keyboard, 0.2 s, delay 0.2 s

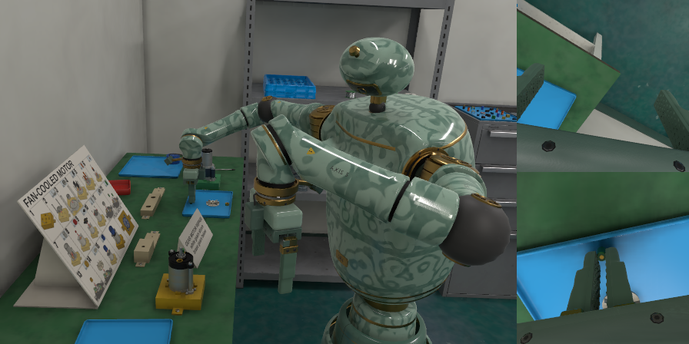R -203 647 1516, 0 100 0, -1 0 100, 8. L 40 402 675, 0 100 0, 34 0 -94, 110. Base. Camera 672, 2 33 94, 100 -5 0

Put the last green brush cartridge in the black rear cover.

R> r44 x8
